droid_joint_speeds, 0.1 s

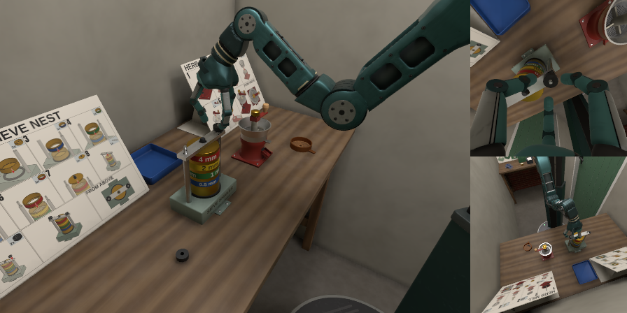R joints -47 27 101 13 -89 162, 393 372 234, 2 0 -100, -36 -93 -1, 47, tips 0 -32 152, 28 16 152, -28 16 152. Torso joints 762. Base. Camera -283 537 577, 79 -26 -55, -28 -96 3

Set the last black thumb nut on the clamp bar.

[-0.15, -0.10, 0.30, 0.11, -0.06, -0.47, 0.68, 0.000, 0.000, 0.000, 0.000, 0.000, 0.000, 0.000, 0.000, 0.000, 0.000, 0.000, 0.000, 0.00]
